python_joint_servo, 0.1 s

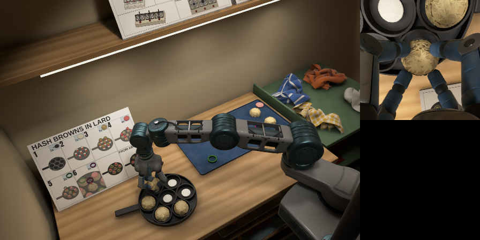R joints -23 -34 71 29 0 80 27, 510 524 65, 0 -1 -100, 87 50 0, 42, tips 0 -31 156, 31 0 156, 0 30 156, -30 0 157. Torso joints 578. Base. Camera -227 685 1024, 69 -29 -66, -47 -88 -9
arm.servo_j([-0.406, -0.590, 1.235, 0.513, 0.006, 1.398, 0.468])
arm.gripper.move(0.042)
arm.move_thumb(0.000, -0.031, 0.156)
arm.move_index(0.031, 0.000, 0.156)
arm.move_middle(0.000, 0.030, 0.156)
arm.move_ring(-0.030, 0.000, 0.157)
torso.move(0.578)
base.move(0.000, 0.000, 0.000)

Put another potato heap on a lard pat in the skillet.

arm.servo_j([-0.403, -0.595, 1.259, 0.522, 0.008, 1.364, 0.468])
arm.gripper.move(0.027)
arm.move_thumb(0.000, -0.026, 0.155)
arm.move_index(0.020, -0.002, 0.152)
arm.move_middle(0.001, 0.021, 0.153)
arm.move_ring(-0.020, -0.002, 0.153)
